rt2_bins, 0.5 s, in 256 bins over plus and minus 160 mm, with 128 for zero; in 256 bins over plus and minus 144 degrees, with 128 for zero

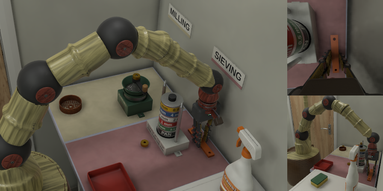R 706 -66 24, 5 0 -100, 99 -10 5, 26. Camera -75 -809 1088, 43 64 -64, 86 -51 7

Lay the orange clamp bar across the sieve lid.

0 128 128 142 128 128 128 217
